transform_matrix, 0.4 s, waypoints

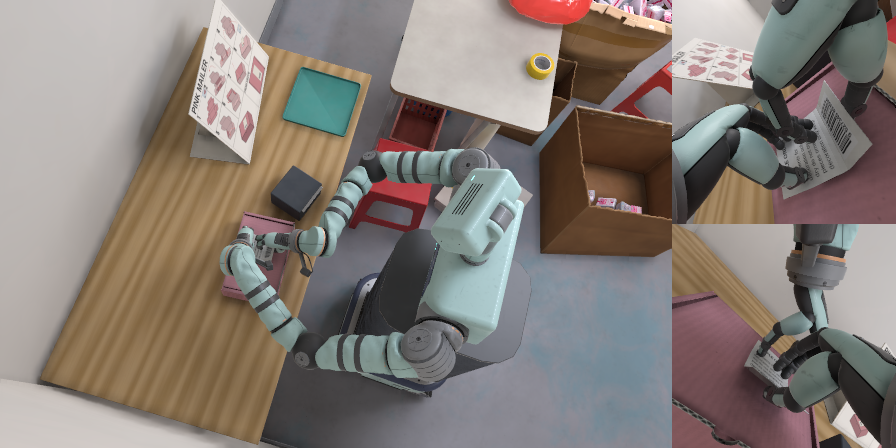R 527 56 902, 32 4 -95, 95 6 32, 20, tips 13 21 104, 18 54 105, 4 54 105. L 578 61 887, -1 -1 -100, -36 93 -1, 36, tips 12 -15 105, 18 -64 106, 3 -63 105. Base. Camera 303 481 2380, 4 -36 -93, -94 -32 8
right matrix: -0.065 0.946 0.318 0.527 0.998 0.056 0.038 0.056 0.018 0.320 -0.947 0.902; gripper: 0.020; thumb: 0.013 0.021 0.104; index: 0.018 0.054 0.105; middle: 0.004 0.054 0.105
left matrix: -0.934 -0.357 -0.011 0.578 -0.357 0.934 -0.013 0.061 0.015 -0.008 -1.000 0.887; gripper: 0.036; thumb: 0.012 -0.015 0.105; index: 0.018 -0.064 0.106; middle: 0.003 -0.063 0.105
base: 0.000 0.000 0.000

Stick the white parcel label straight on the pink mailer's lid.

right matrix: -0.071 0.981 0.181 0.524 0.997 0.067 0.029 0.056 0.017 0.183 -0.983 0.901; gripper: 0.021; thumb: 0.013 0.021 0.105
left matrix: -0.934 -0.358 -0.021 0.578 -0.358 0.934 -0.007 0.062 0.022 0.001 -1.000 0.881; gripper: 0.038; thumb: 0.013 -0.015 0.104; middle: 0.004 -0.068 0.107
